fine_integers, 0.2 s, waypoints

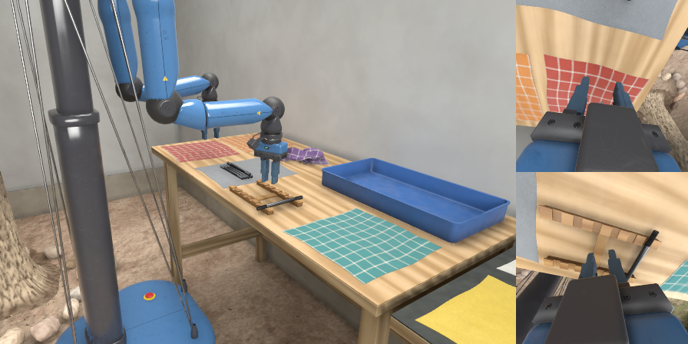R 391 -266 65, 0 1 -100, 46 -89 -1, 24. L 420 221 101, -1 0 -100, -100 0 1, 45. Base. Camera -265 -1200 478, 52 79 -32, 84 -54 1
39073,-26584,6509,-30457,-7355,33,2430,41961,22079,10059,22250,-22165,-101,4500,0,0,0

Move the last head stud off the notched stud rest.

38620,-29678,6583,-30942,-5291,60,2430,41966,22085,10058,22252,-22166,-106,4500,11,8,-1
